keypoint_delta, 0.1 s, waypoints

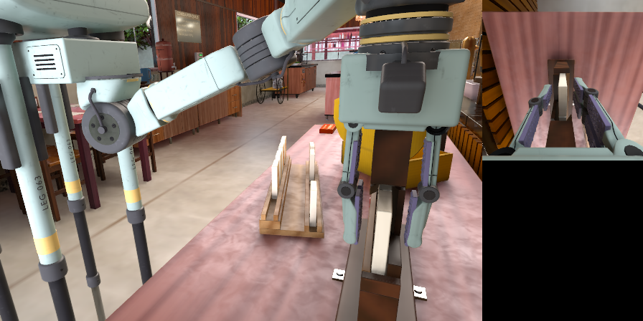R 126 144 263, 0 100 0, -91 0 41, 38. Base. Camera 1116, -1 30 95, 100 4 0

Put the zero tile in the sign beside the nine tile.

R500498500504500498496500502 B500499500
